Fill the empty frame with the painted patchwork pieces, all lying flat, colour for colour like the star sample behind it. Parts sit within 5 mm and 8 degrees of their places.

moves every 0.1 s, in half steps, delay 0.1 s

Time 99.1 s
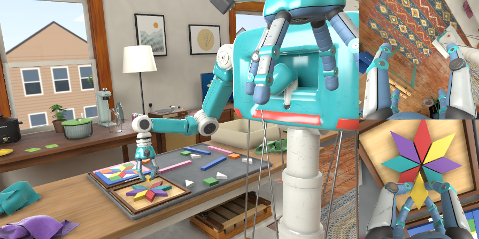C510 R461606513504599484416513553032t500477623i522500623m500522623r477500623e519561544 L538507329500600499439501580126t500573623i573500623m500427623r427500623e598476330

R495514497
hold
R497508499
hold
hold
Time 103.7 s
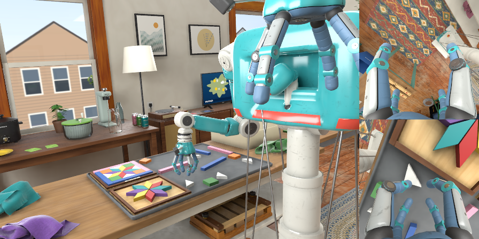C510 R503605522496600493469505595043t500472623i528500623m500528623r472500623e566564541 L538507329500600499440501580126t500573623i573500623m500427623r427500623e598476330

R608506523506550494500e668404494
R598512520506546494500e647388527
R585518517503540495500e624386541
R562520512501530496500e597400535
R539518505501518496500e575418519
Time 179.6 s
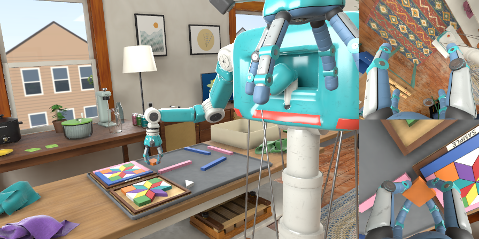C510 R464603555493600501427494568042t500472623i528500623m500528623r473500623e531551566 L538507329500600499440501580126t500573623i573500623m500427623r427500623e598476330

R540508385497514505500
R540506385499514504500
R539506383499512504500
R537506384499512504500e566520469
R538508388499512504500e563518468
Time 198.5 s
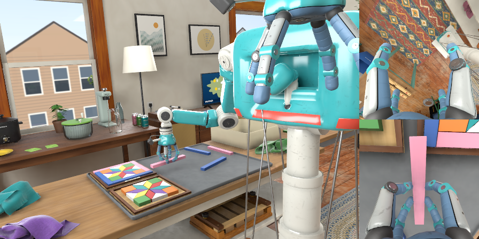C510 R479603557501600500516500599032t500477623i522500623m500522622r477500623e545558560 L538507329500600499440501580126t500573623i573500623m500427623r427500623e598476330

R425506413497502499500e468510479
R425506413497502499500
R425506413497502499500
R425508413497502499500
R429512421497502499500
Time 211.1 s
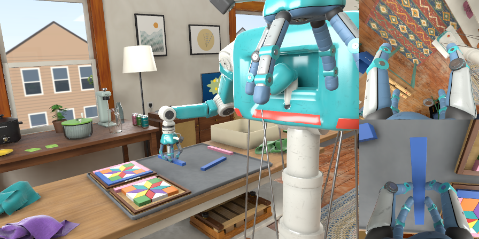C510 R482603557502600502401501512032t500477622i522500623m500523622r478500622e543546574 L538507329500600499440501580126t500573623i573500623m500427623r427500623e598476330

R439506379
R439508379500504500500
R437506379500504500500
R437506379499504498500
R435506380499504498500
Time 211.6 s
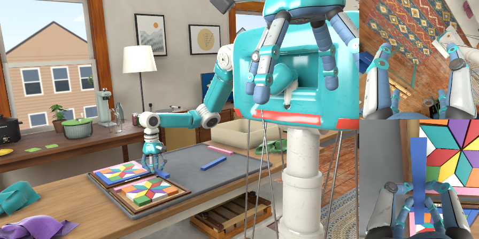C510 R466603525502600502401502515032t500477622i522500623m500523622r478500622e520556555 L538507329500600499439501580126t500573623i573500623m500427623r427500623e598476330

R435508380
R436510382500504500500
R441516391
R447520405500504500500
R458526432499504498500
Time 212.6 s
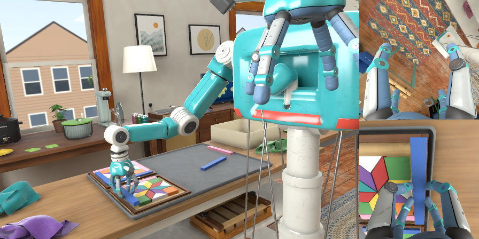C510 R444607483503600502402503519032t500477622i522500623m500523622r478500622e495554518 L538507329500600499439501580126t500573623i573500623m500427623r427500623e598476330

Ri487499495r512499495
Ri487499495r512499495
Ri487499495r512499495
Ri487499495r512499495
Ri487498495r512498495
Ri487498495r512498495
R494514502i487498495r512498495
Ri487498495r512498495
Ri487498495r512498495
R495514504i487498495r512498495
Ri487498495r512498495
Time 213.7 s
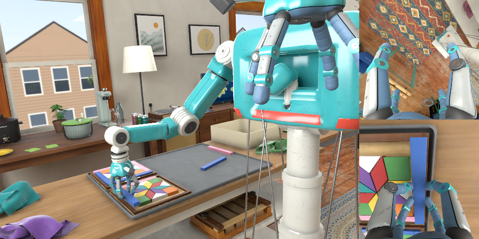C510 R444608483503600502402503520032t500477622i522500623m500523622r478500623e495554518 L538507329500600499439501580126t500573623i573500623m500427623r427500623e598476330

Ri487498495r512498495
Ri488498495r512498495
Ri488498495r512498495
R496516499i487498495r512498495
R497518499i487498495r512498495
R497522499i487498495r512498495
R496528501i488498495r512498495
R497528505i488498495r512498495
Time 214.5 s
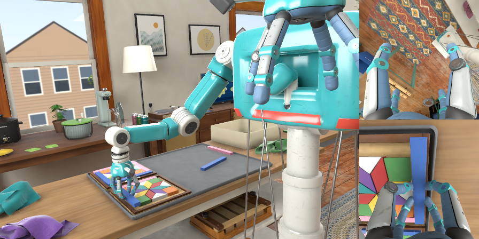C510 R445608483503600502402503520032t500477622i522500623m500523622r478500623e496554518 L538507329500600499439501580126t500573623i573500623m500427623r427500623e598476330

R499522509i488498495r512498495
R497516511i487498495r512498495
R497514509i488498495r512498495
Ri488498495r512498495
R494514502i488498495r512498495
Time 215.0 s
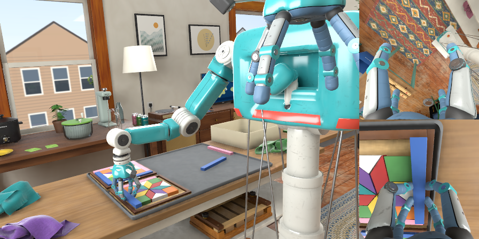C510 R446610484503600503402503520032t500477622i522500623m500523622r478500623e497555519 L538507329500600499439501580126t500573623i573500623m500427623r427500623e598476330

R494514502i487498495r512498495
Ri488498495r512498495
R494514502i488498495r512498495
Ri488498495r512498495
Ri487498495r512498495
Ri487498495r512498495
Ri488498495r512498495
Ri488498495r512498495
Ri488498495r512498495
R494516502i488498495r512498495
Ri488498495r512498495
Ri488498495r512498495
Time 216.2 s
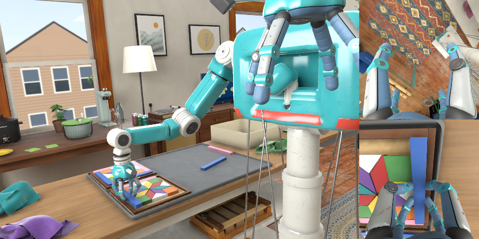C510 R446610485503600503402503520032t500477622i522500623m500523622r478500623e497555519 L538507329500600499439501580126t500573623i573500623m500427623r427500623e598476330

Ri488498495r512498495
Ri488498495r512498495
Rt500506498i491498497m500491497r509498497
Rt500502499i497499499m500497499r503499499
R494512500t500499500i501500500m500501500r499500500
Rt500498500i502500500m500502500r498500500
Rt500497500i503500500m500503500r497500500
Rt500496500i504500500m500504500r496500500
Rt500494500i507500500m500506500r493500500
Rt500496500i505500500r495500500
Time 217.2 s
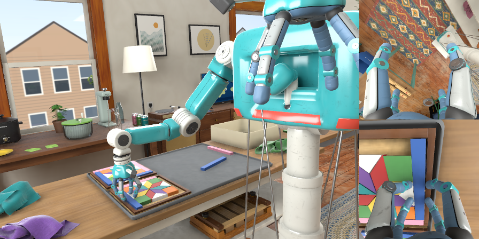C510 R446610485503600503402503520041t500473623i527500623m500527623r474500623e497555519 L538507329500600499439501580126t500573623i573500623m500427623r427500623e598476330

Rm500503500
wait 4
R494512500
R494508500
R494496500
R496488501500502500500
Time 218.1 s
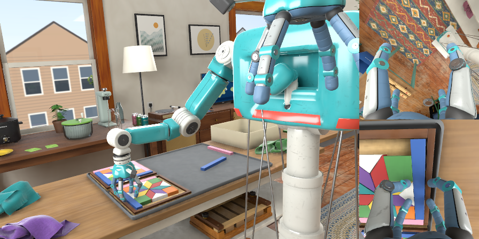C510 R446610485503600503402503520048t500470623i531500623m500531623r469500623e497555519 L538507329500600499439501580126t500573623i573500623m500427623r427500623e598476330

R507488510500506500500
R522494523500510500500
R540500542500518500500
R558500557498526501500
R573502572498534501500
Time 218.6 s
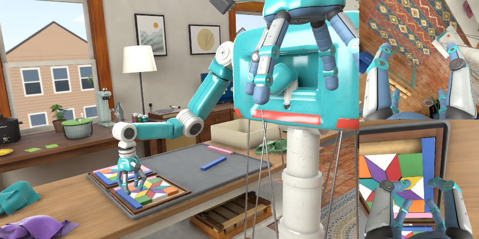C510 R452605490503600502404502527048t500470623i531500623m500531623r469500623e502558526 L538507329500600499440501580126t500573623i573500623m500427623r427500623e598476330

R582504581500536500500
R585506584500538500500
R584506583500538500500
R584504583500536500500
R586504582500536500500
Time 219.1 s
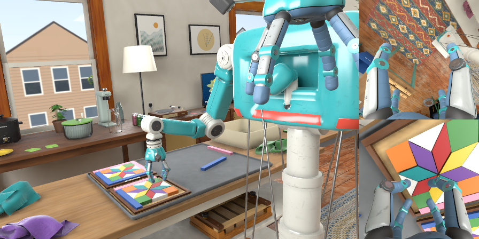C510 R474604512502600501418501558048t500470623i531500623m500531623r469500623e528564544 L538507329500600499440501580126t500573623i573500623m500427623r427500623e598476330

R587506584500538500500
R584506583500538500500
R584506583500538500500
R586506582500538500500
R587506584500536500500
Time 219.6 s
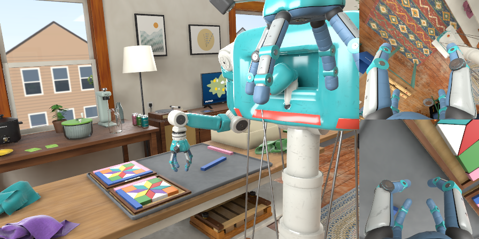C510 R499604536502600500444501583048t500470623i531500623m500531623r469500623e559560554 L538507329500600499440501580126t500573623i573500623m500427623r427500623e598476330

R587506584500536500500
R586506582500538500500
R584508581500536500500
R578512574500532500500
R568518565500530500500e594444464
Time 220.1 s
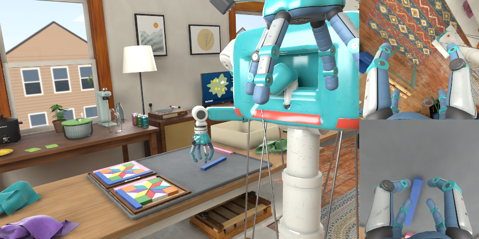C510 R523604559501600500476500597048t500470623i531500623m500531623r469500623e588548553 L538507329500600499440501580126t500573623i573500623m500427623r427500623e598476330

R550518545500522500500e567466454
R529516526500514500500e549474464
R512512511e536474482
R503508501
R499506496499500498500
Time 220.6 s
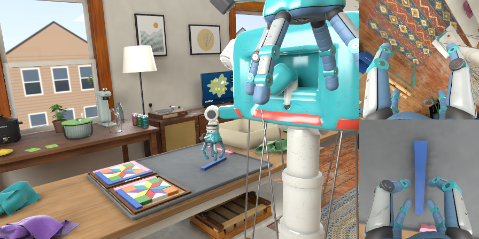C510 R535607571499600501494499600048t500470623i531500623m500531623r469500623e598544547 L538507329500600499440501580126t500573623i573500623m500427623r427500623e598476330

hold
hold
R494504495
R495506497
R496516499497502499500
R496528499
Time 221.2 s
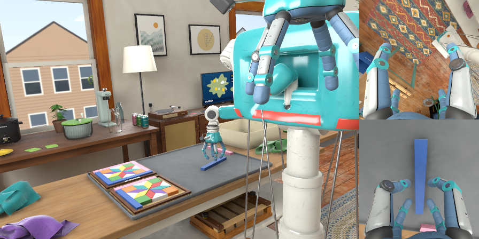C510 R535607571500600501494499600048t500470623i531500623m500531623r469500623e598544547 L538507329500600499440501580126t500573623i573500623m500427623r427500623e598476330

R497530499499502498500
R497526497
R496520495
R496514495
R497510497
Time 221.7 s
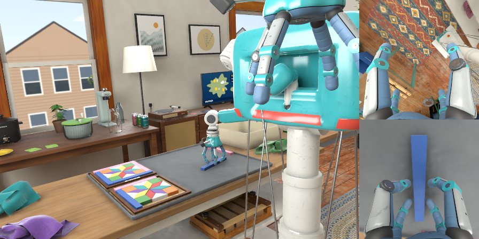C510 R535613572500600501496499600048t500470623i531500623m500531623r469500623e596546545 L538507329500600499440501580126t500573623i573500623m500427623r427500623e598476330

R497506497
hold
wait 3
R496504495
R496504493
hold
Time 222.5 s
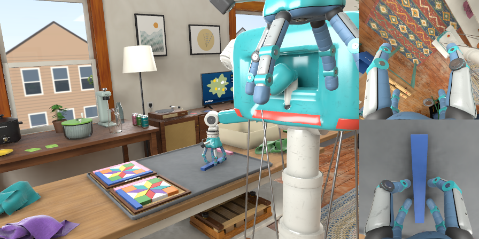C510 R535613572500600501496499600048t500470623i531500623m500531623r469500623e596546545 L538507329500600499440501580126t500573623i573500623m500427623r427500623e598476330

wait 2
R495504497t500504501i495500500m500495500r505500500
hold
Rt500504500i495500500
Rt500506500i494500500m500495500r505500500
Rt500506500i494500500m500495500r505500500
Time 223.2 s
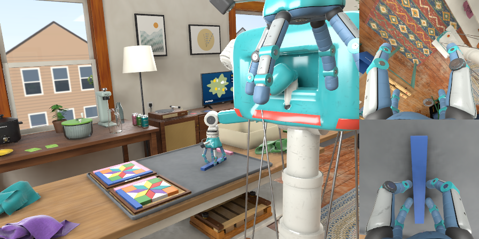C510 R535613571500600501496499600040t500473623i527500623m500527623r473500623e596546545 L538507329500600499440501580126t500573623i573500623m500427623r427500623e598476330

Rt500505500i494500500m500495500r505500500
Rt500502499i497500499m500498499r502500499
Rt500505497i492500496m500493497r506500497
R497498497t500509496i487500494m500489495r511500495
R497490497t500510496i486500494m500487495r513500495
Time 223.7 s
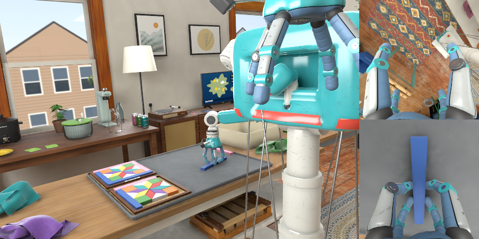C510 R535613571500600501496499600033t500477623i523500623m500524623r477500623e596546545 L538507329500600499440501580126t500573623i573500623m500427623r427500623e598476330

R497478497
R496472495
R488474483
R479480467497502499500
R466484444498504501500
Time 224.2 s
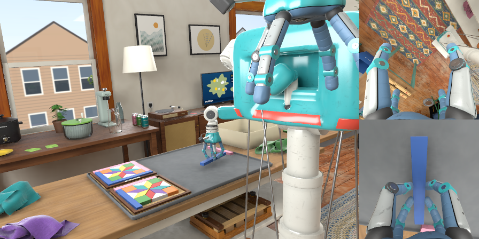C510 R534606570500600501496499600032t500478623i523500623m500523622r478500622e597545546 L538507329500600499440501580126t500573623i573500623m500427623r427500623e598476330

R453484424500504500500
R444492408499506498500
R437502398499506498500
R436506394500506500500
R436504394500508500500
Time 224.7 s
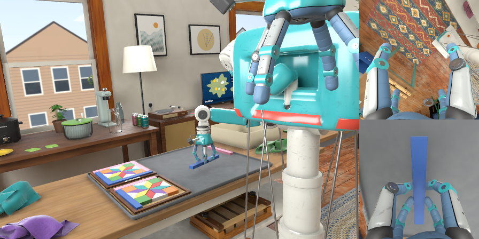C510 R521603548500600501502499600032t500478623i523500623m500523622r478500622e588555540 L538507329500600499440501580126t500573623i573500623m500427623r427500623e598476330

R438504396500508500500
R438506396500506500500
R439506398500506500500
R439506398500508500500
R439506398502508499500e481508458
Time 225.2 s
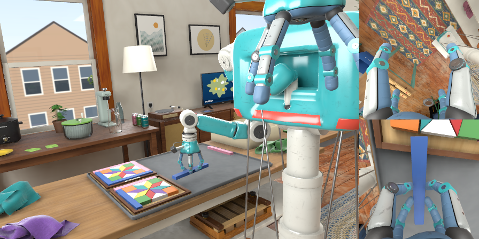C510 R504603520499600502509498600032t500478623i523500623m500523622r478500622e570566525 L538507329500600499439501580126t500573623i573500623m500427623r427500623e598476330

R437504398502508499500e479504460
R437504398500508500500e481502458
R439508400500508500500e482500457
R444512407501506502500
R450516419501506502500
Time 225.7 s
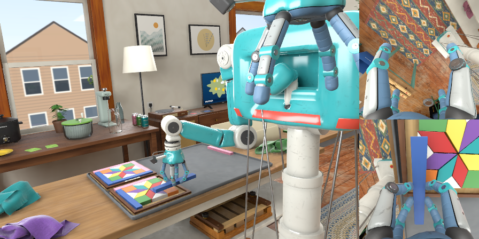C510 R488603493499600503516497599032t500478623i523500623m500523622r478500622e551570508 L538507329500600499439501580126t500573623i573500623m500427623r427500623e598476330

R461518441
R473516460500504500500
R485514479
R493514492
R495514497
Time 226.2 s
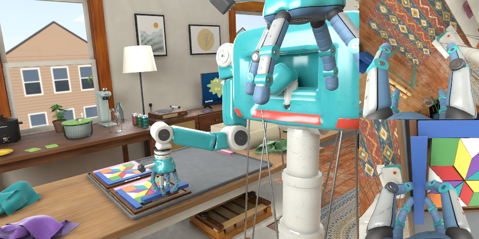C510 R481606481499600504520497598032t500478623i523500623m500523622r478500622e542569499 L538507329500600499439501580126t500573623i573500623m500427623r427500623e598476330

hold
R497508499
R497508499
hold
hold
R495506497
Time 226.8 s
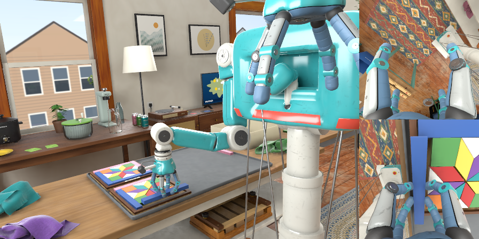C510 R481607482499600503520497598032t500478623i523500623m500523622r478500622e542569499 L538507329500600499440501580126t500573623i573500623m500427623r427500623e598476330

hold
hold
hold
R496508499
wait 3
R498510501498498501500
R499512504499498503500
R497516503
R496518499
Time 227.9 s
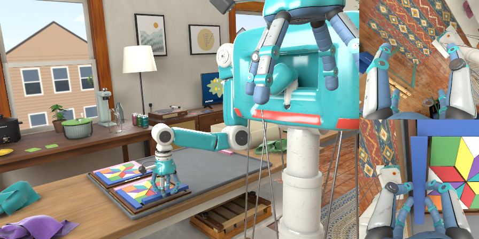C510 R481608483497600503519498598032t500478623i523500623m500523622r478500622e543569500 L538507329500600499440501580126t500573623i573500623m500427623r427500623e598476330

R489516499
R484512503i487499495m501489496r512499496
R486508502i487499495m501489496r512499496
R490508501i487499494r512499495
R491506499i487499494r512499495
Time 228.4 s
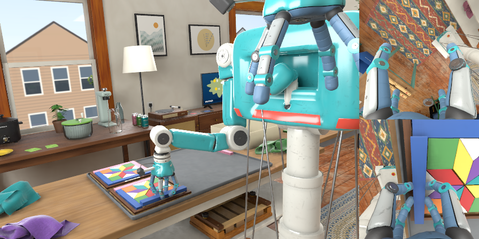C510 R479610483497600503519498598032t500478623i522500623m500523622r478500623e542569500 L538507329500600499440501580126t500573623i573500623m500427623r427500623e598476330

R493506498i487499495r512499495
Ri487499495m501489496r512499495
Ri487499495m501489496r512499495
Ri487499495m501489496r512499495
Ri487499495m501489496r512499495
Ri487498495m501489496r512498495
Ri487498495m501489496r512498495
Rt500507497i490499496m501491497r509499496
Rt500502499i497500499m500497499r503500499
Rt500499500i501500500m500501500r499500500
Rt500498500i502500500m500502500r498500500
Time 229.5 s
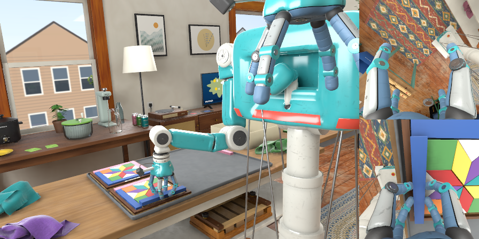C510 R479610483497600503519498598033t500477623i523500623m500523623r477500623e541569500 L538507329500600499440501580126t500573623i573500623m500427623r427500623e598476330

Rt500497500i503500500m500503500r497500500
Rt500496500i504500500m500504500r496500500
Rt500493500i507500500m500507500r493500500
Rt500495500i505500500m500505500r495500500
Rm500503500
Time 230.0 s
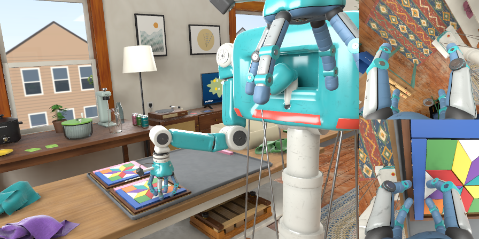C510 R479610483497600503519498598045t500470623i529500623m500529623r471500623e541569500 L538507329500600499440501580126t500573623i573500623m500427623r427500623e598476330

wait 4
R495504497
R495502497
R495492497
R498482501
R504486513500494500500e549506535
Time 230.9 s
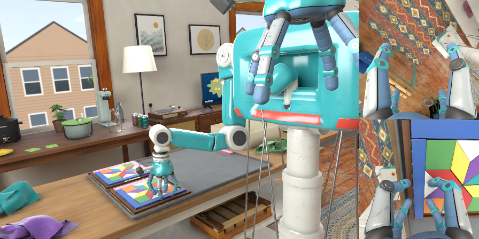C510 R479608483497600503519498598049t500469623i531500623m500531623r469500623e541569500 L538507329500600499440501580126t500573623i573500623m500427623r427500623e598476330

R514496531499488498500e560508552
R526500557499482498500e576508569
R537500579500474500500e589506585
R547502596499468498500e601498603
R552504607499464498500e609488613
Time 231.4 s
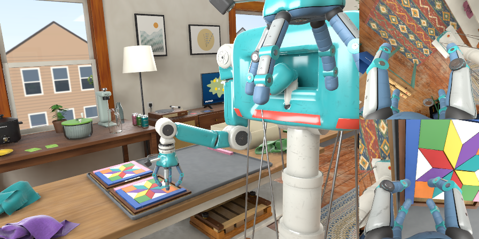C510 R485605495497600502506498600049t500469623i531500623m500531623r469500623e547570510 L538507329500600499440501580126t500573623i573500623m500427623r427500623e598476330

R554504613499462498500e614474617
R554506613499462498500e618462616
R554506613499462498500
R554506613499462498500
R554506613499464498500
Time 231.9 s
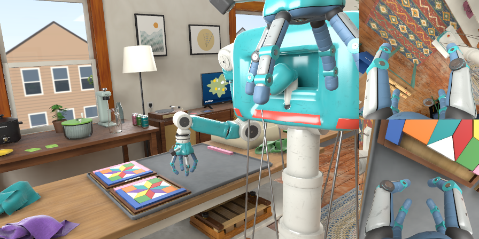C510 R500604526498600501471498596049t500469623i531500623m500531623r469500623e564566536 L538507329500600499440501580126t500573623i573500623m500427623r427500623e598476330

R556506612499464498500
R556506612499462498500
R554506613499462498500
R554506613499464498500
R556504612500464500500e590402535
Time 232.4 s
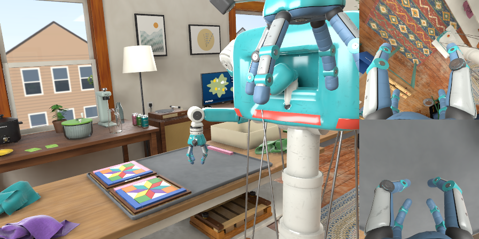C510 R516604557499600500439499579049t500469623i531500623m500531623r469500623e582549558 L538507329500600499440501580126t500573623i573500623m500427623r427500623e598476330

R556504612500462500500e581434498
R555506610499462498500e564466472
R555506609499462498500e546486467
R555506609499462498500e530496474
R555508609501460497500e514502485
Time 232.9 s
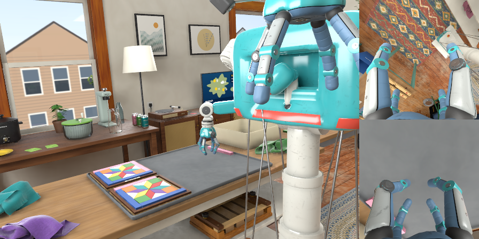C510 R532604588499600500416499554049t500469623i531500623m500531623r469500623e593539560 L538507329500600499440501580126t500573623i573500623m500427623r427500623e598476330

R554508607501460497500e500498500
R549512598500464500500e495490516
R541516584500470500500e492480530
R530514562501476497500e493478531
R518510538501484497500
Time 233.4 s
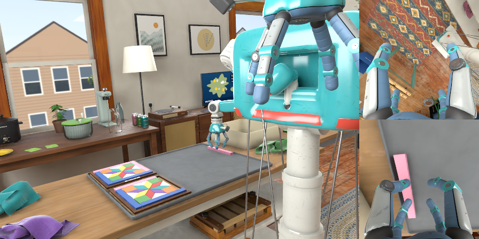C510 R546606617500600500403500524049t500469623i531500623m500531623r469500623e591540562 L538507329500600499440501580126t500573623i573500623m500427623r427500623e598476330

R505508517500492500500
R499504504
hold
hold
hold
hold
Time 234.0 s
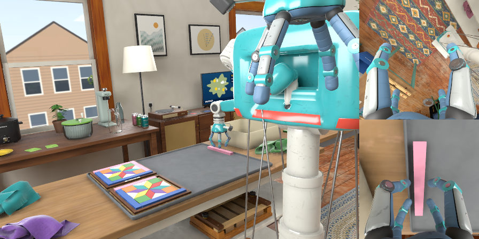C510 R549607623500600500401500517049t500469623i531500623m500531623r469500623e590538564 L538507329500600499440501580126t500573623i573500623m500427623r427500623e598476330

R496500495
R496498495
hold
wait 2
R495512497499502498500
R492520496
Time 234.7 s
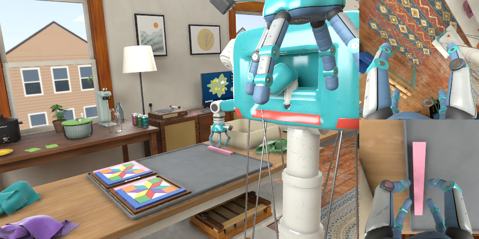C510 R549607622500600500401500517049t500469623i531500623m500531623r469500623e590538564 L538507329500600499440501580126t500573623i573500623m500427623r427500623e598476330

R492522496
R494518495
R496510495
R494504494
R491506492
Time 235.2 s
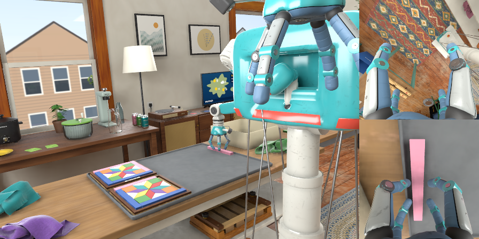C510 R549611622500600500402500518049t500469623i531500623m500531623r469500623e588540564 L538507329500600499440501580126t500573623i573500623m500427623r427500623e598476330

R491508492
R489504493
R489502491
R488502489
R489502491
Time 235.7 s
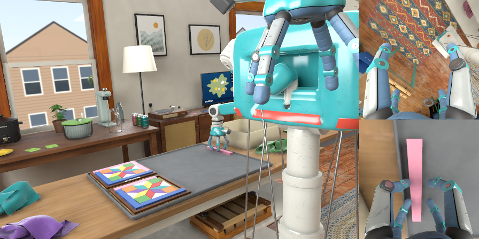C510 R547611621500600500402500518049t500469623i531500623m500531623r469500623e587540564 L538507329500600499440501580126t500573623i573500623m500427623r427500623e598476330

R491502492
hold
R499504496
R502504499
R502506499
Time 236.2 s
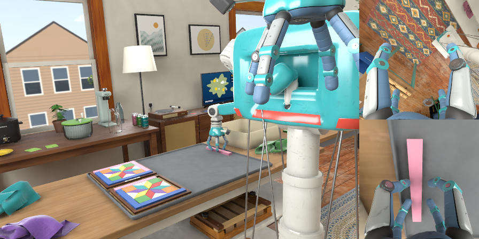C510 R546612620500600500402500518049t500469623i531500623m500531623r469500623e587541564 L538507329500600499440501580126t500573623i573500623m500427623r427500623e598476330

R500506500500502500500
hold
hold
hold
R499504496499498498500t500505500i495500500m500496500r505500500
R501506497
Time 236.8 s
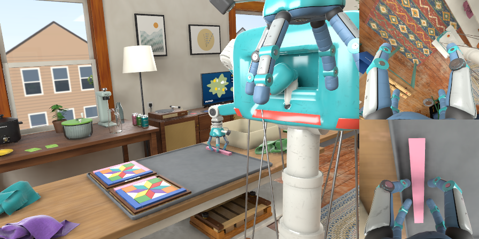C510 R547612621500600500402500519049t500469623i531500623m500531623r469500623e587541564 L538507329500600499440501580126t500573623i573500623m500427623r427500623e598476330

Rt500505500i495500500m500496500
Rt500505500i495500500m500495500r505500500
Rt500505500i495500500r505500500
Rt500505500i495500500m500496500
R497502497t500499500i500500499m500500501r502500500
Rt500503498i494500497m500495498r505500498
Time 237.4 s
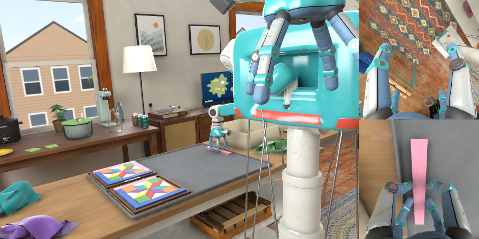C510 R547613621500600500402500518035t500477624i524500624m500525623r476500623e587541564 L538507329500600499440501580126t500573623i573500623m500427623r427500623e598476330

R497496497t500507497i489500496m500489496r510500496
R497486497t500510496i485500495m500486494r513500495
R497474497i487500495r512500495
R496468495
R488474483
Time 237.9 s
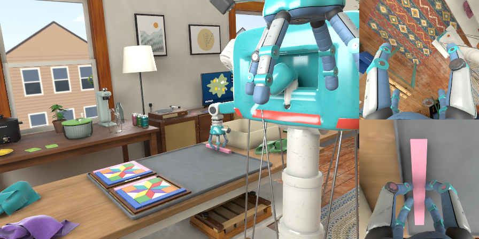C510 R547609621501600501402500518032t500478623i523500623m500523622r478500623e588540564 L538507329500600499440501580126t500573623i573500623m500427623r427500623e598476330

R479482467
R464482444
R451482425498500501500
R440490408e511518469
R432498397
